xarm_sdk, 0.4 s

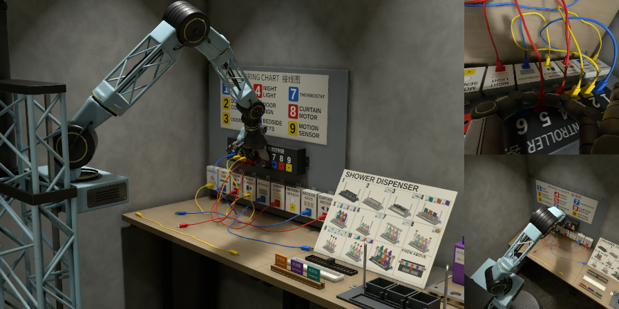R 829 -39 228, 43 30 -85, 0 94 34, 8, tips 0 -18 156, 30 126 156, 0 14 159, -30 127 154. Base. Camera -884 -1632 700, 69 70 -18, 71 -70 0
arm.set_servo_cartesian([828.6, -38.7, 228.5, 158.4, 23.7, 170.8])
arm.set_gripper_position(46)
arm.move_thumb(0.0, -17.9, 156.3)
arm.move_index(30.3, 125.9, 155.7)
arm.move_middle(0.0, 13.6, 159.1)
arm.move_ring(-30.3, 126.6, 154.5)
base.move(0.0, 0.0, 0.0)

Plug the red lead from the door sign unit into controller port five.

arm.set_servo_cartesian([830.7, -38.8, 229.1, 158.4, 22.9, 169.6])
arm.set_gripper_position(0)
arm.move_thumb(0.0, -9.9, 153.3)
arm.move_index(30.3, 126.0, 155.6)
arm.move_middle(0.0, 2.3, 154.2)
arm.move_ring(-30.3, 123.0, 157.9)
base.move(0.1, 0.0, 0.0)
